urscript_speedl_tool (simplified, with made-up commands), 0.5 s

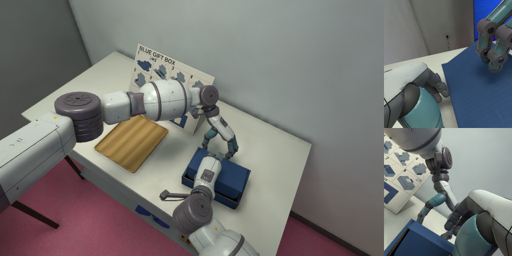R 113 737 357, 21 88 42, 39 -47 79, 54, tips 21 19 153, 30 93 154, 5 93 154. L 158 809 481, -14 94 -30, -92 -2 38, 80, tips 20 -8 153, 29 -109 155, 6 -108 155. Camera 883, 5 80 60, 100 -7 0

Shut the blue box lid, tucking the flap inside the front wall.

right: speedl(in_tool([-0.001, -0.004, 0.002, -0.01, 0.00, 0.00]), a=5)
right: rq_move(178)
right: set_thumb([0.000, 0.006, 0.000])
right: set_index([0.000, 0.000, 0.000])
right: set_middle([0.000, 0.000, 0.000])
left: speedl(in_tool([0.000, 0.000, 0.000, 0.00, 0.00, 0.00]), a=5)
left: rq_move(83)
left: set_thumb([0.000, 0.000, 0.002])
left: set_index([0.003, 0.002, 0.000])
left: set_middle([0.000, 0.000, 0.000])
